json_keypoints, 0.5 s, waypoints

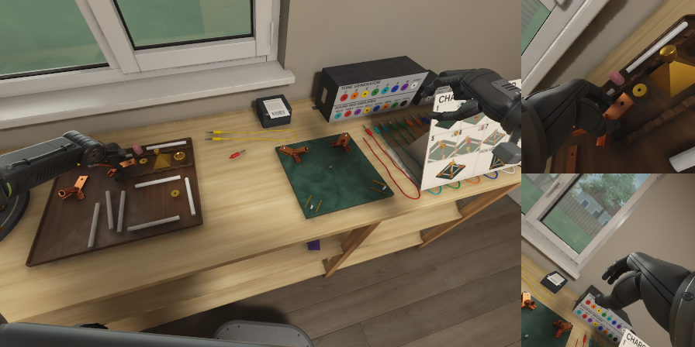R 511 -288 372, 58 27 -76, 69 32 64, 28, tips 13 19 105, 20 59 105, 5 60 105, -8 34 55, -18 33 50. L 586 507 41, 0 0 -100, -93 -38 0, 22, tips 13 -22 104, 20 -57 105, 5 -57 106, -8 -33 50, -18 -34 44. Base. Head 4 52. Camera 128 6 625, 61 4 -79, 7 -100 0
{"right": {"points": [440.9, -320.5, 463.6, 494.3, -295.6, 356.3, 527.7, -280.2, 387.3], "thumb": [12.9, 18.9, 104.8], "index": [19.8, 59.4, 105.3], "middle": [5.1, 60.0, 105.3], "ring": [-8.2, 34.0, 55.5], "little": [-18.1, 32.8, 49.7]}, "left": {"points": [585.7, 506.7, 160.6, 566.0, 498.8, 40.6, 605.2, 514.7, 40.5], "thumb": [12.5, -22.0, 104.1], "index": [19.6, -57.1, 105.1], "middle": [5.3, -56.6, 105.6], "ring": [-8.2, -33.4, 49.7], "little": [-17.9, -33.6, 44.4]}, "base": [0.0, 0.0, 0.000], "head": [0.071, 0.909]}

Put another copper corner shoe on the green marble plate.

{"right": {"points": [441.2, -320.3, 463.3, 494.6, -295.4, 356.0, 528.0, -280.0, 387.1], "thumb": [13.0, 19.0, 104.9], "index": [19.7, 58.9, 105.2], "ring": [-8.3, 34.0, 54.9], "little": [-18.0, 32.9, 49.7]}, "left": {"points": [583.2, 494.6, 169.8, 571.0, 489.9, 49.8, 596.7, 499.3, 49.9], "thumb": [15.0, -49.9, 93.1], "index": [18.1, -43.7, 101.0], "middle": [4.6, -41.4, 99.0], "ring": [-8.2, -34.5, 48.0], "little": [-17.9, -34.6, 43.2]}, "base": [0.0, -0.1, 0.000], "head": [0.070, 0.908]}
